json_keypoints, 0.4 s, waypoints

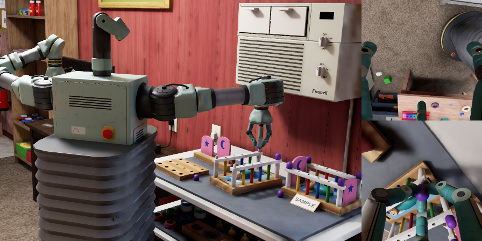R 478 -499 149, 0 -1 -100, -34 -94 1, 16, tips 0 -15 146, 15 8 146, -13 8 145. L 370 372 288, 0 0 -100, 0 -100 0, 142, tips 0 82 147, 71 -41 147, -71 -41 147. Base. Camera -1393 -652 669, 94 25 -23, 26 -97 2
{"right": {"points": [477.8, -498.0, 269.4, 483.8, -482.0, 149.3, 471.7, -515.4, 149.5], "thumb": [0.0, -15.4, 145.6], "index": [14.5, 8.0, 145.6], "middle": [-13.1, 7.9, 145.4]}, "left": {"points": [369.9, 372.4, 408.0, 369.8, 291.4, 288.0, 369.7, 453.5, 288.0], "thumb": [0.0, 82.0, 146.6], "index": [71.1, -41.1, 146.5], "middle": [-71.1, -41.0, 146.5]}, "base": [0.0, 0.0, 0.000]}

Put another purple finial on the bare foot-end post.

{"right": {"points": [475.8, -499.6, 252.2, 481.1, -485.6, 132.1, 470.2, -515.1, 132.3], "thumb": [0.0, 7.2, 131.7], "index": [-14.6, -8.9, 123.7], "middle": [15.4, -7.2, 123.8]}, "left": {"points": [370.3, 372.5, 407.9, 370.3, 291.3, 287.9, 370.1, 453.4, 287.8]}}
